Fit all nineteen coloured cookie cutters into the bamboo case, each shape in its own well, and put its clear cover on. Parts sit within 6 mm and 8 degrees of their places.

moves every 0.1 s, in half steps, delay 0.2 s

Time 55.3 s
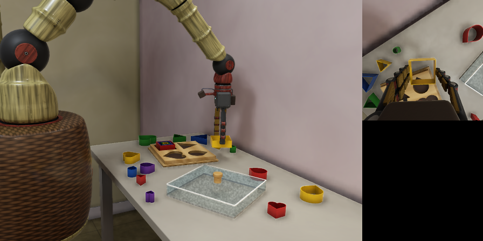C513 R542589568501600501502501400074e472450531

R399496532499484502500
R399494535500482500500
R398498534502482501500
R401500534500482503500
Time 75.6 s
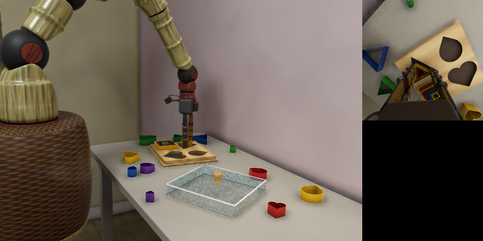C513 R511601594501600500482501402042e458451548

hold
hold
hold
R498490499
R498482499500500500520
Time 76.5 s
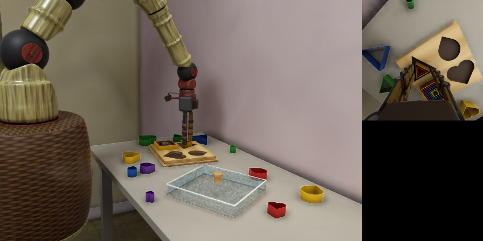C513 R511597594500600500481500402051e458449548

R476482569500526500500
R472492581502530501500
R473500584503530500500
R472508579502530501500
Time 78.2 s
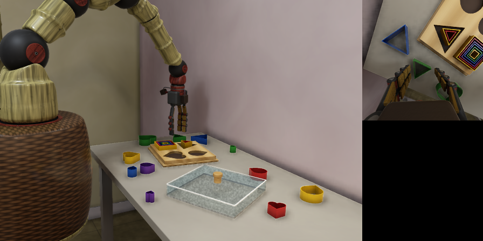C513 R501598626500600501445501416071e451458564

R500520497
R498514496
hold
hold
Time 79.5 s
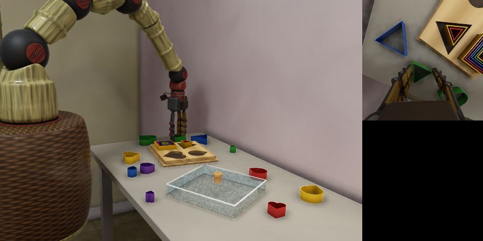C513 R501604626500600500445500416058e452462565

R500496497
R500488497
R500476497
R498460496
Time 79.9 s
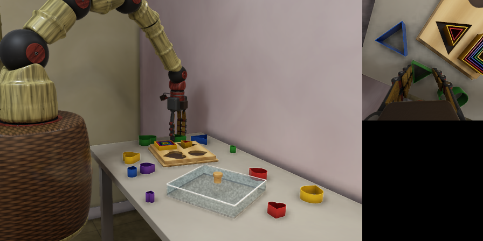C513 R501604626501600501445501416058e452462565

R500450490500498500500
R506444475500492500500
R514448451499484502500
R521458424500474500500
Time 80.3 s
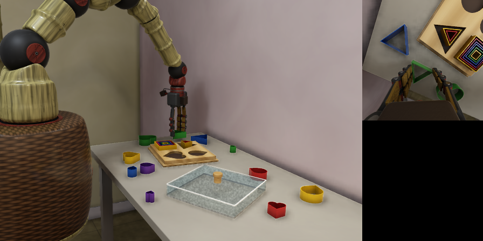C513 R501597626501600501446501416058e451457563

R527470406500468500500
R529486400499466502500
R527500406499468502500
R520510423500474500500
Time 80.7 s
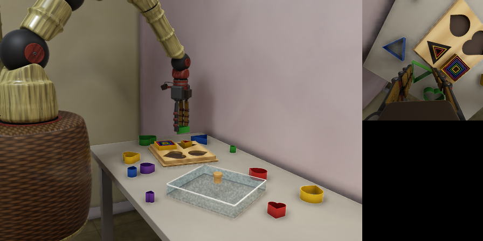C513 R505589611501600501461501408058e451447554

R514508443498482499500
R508506466498488499500
R505504484
R502502494
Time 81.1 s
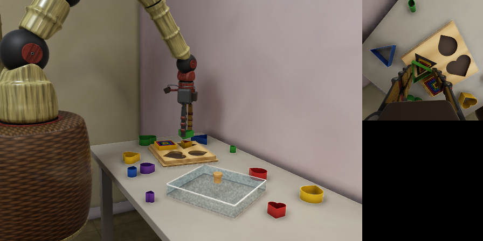C513 R510590595500600501479501402058e455445546

hold
hold
hold
R500502497
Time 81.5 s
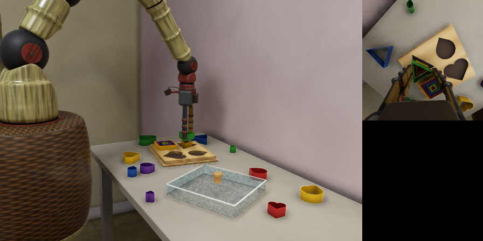C513 R511592593500600501482501402058e456445545

R500512497499500502500
R500522497
R500526497
R500524497
R498522496
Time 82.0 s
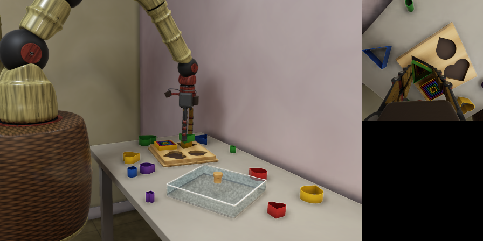C513 R511595593500600500482500402058e457447546

R498516496
R500508497501500498509
R500502497
hold
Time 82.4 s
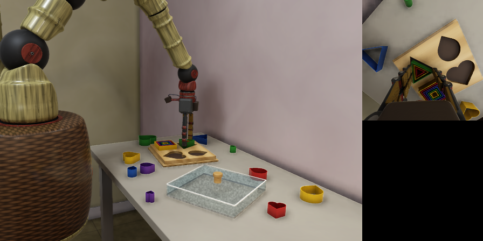C513 R511600593500600500482500402058e458451548

hold
hold
hold
hold
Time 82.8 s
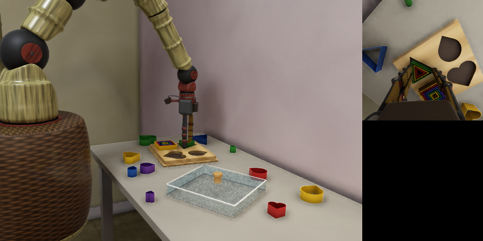C513 R511601593500600500482500402058e459451548

hold
R500494497
R500488497
R500482497500500500520
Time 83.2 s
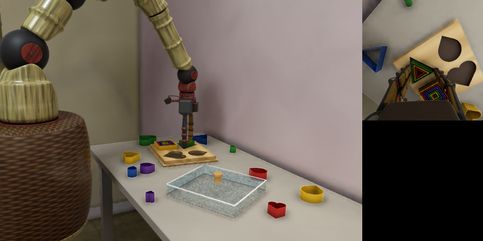C513 R511601593500600500482500402067e459451548

R502472501500498500500
R505466506500494500500
R515464523500486500500
R524470538500478500500
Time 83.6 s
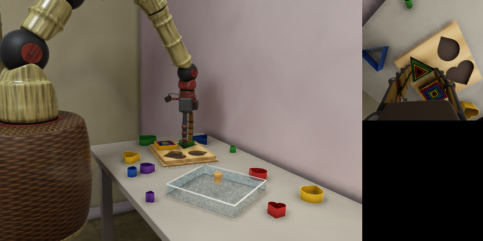C513 R511598593500600500482500402067e458449547

R535480553500468500500
R541490563500462500500
R543496566502462501500
R543498566503462500500
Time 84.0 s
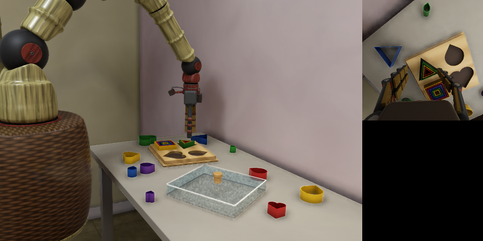C513 R516592601500600500498500400088e458451550

R541504563501462498500
R539508559501464498500
R530514550503470500500
R523514537503478500500
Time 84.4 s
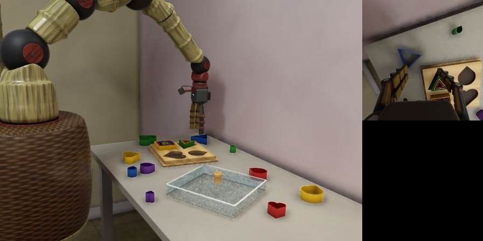C513 R525593616500600500526500403087e463461557

R513512520501486498500
R507506508
R502502501501498498500
hold
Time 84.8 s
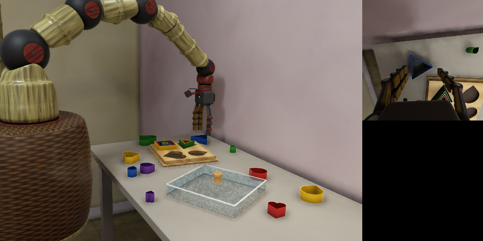C513 R531596624499600500543500410087e466471561

R500498497
hold
hold
hold
R498504496
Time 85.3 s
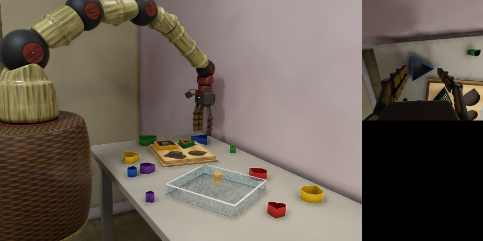C513 R531597625500600500543500410087e466472562

R498514496
R498522496
R498524496
R500520497
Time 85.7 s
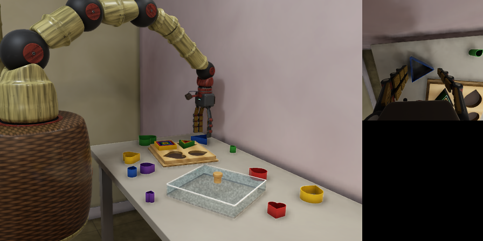C513 R531600625500600500543500410087e466473562

R500512497
R500504497
hold
hold
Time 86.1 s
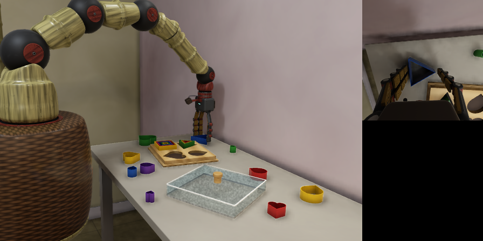C513 R531604625500600500543500410087e467477563

R500496497500500500486
hold
hold
hold
R498494496
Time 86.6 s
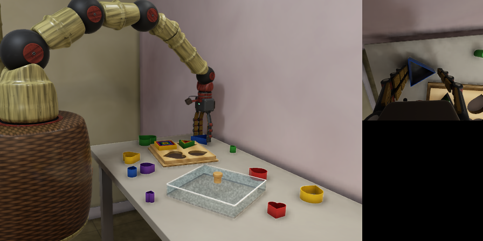C513 R531604625500600500543500410087e467477563

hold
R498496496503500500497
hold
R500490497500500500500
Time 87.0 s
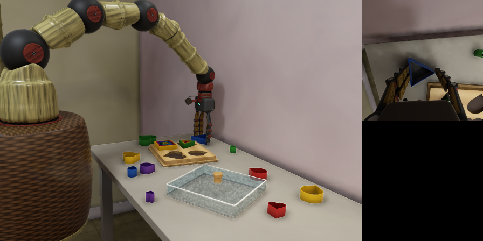C513 R531604625500600500543500410075e467477563

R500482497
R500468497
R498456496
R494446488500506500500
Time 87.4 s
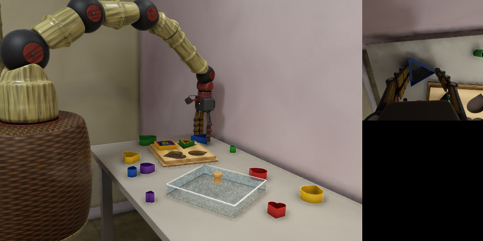C513 R531603625500600501543501410074e467476562

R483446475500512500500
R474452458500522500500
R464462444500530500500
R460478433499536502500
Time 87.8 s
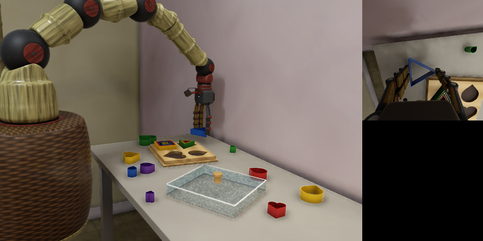C513 R530594623500600501540501408075e464467560

R457488431499536502500
R457498431499538502500
R457502431499538502500
R459506435499536502500
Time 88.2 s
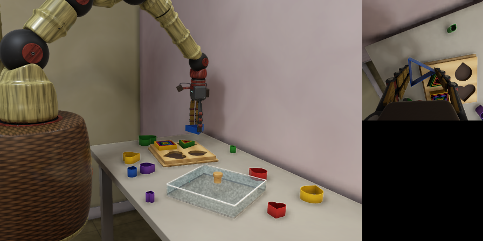C513 R522589610501600501516501401074e460454553

R464508441500530500500
R472508454500524500500
R479506467499516502500
R489502482499510502500
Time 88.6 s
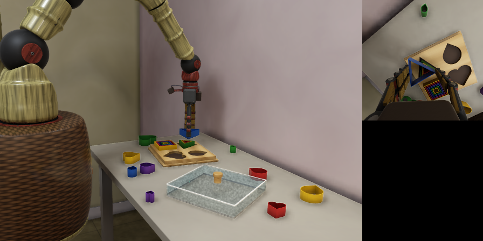C513 R513591597501600501490501401074e456447547

hold
R498498496
hold
hold
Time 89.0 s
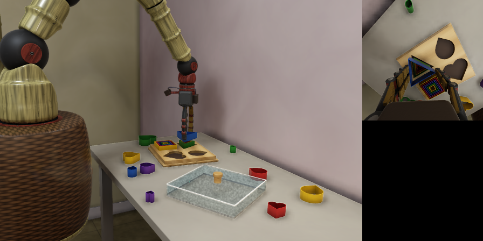C513 R511592593500600501481501402074e456445545

hold
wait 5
R501504496
R501512496
R500518497
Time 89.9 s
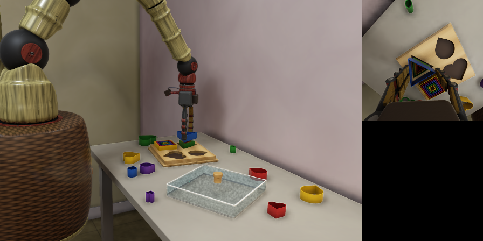C513 R510592593500600501482501402074e456445545

R500522497
R500520497
R500516497
R500512497
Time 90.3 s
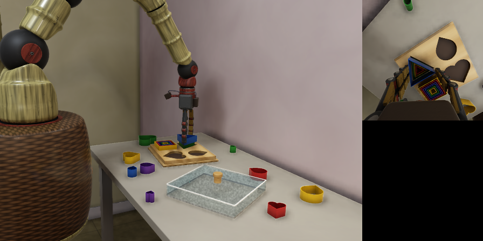C513 R511596593500600500482500402074e457448546

R498512496
R500508497
R498504499500500500509
R498500499
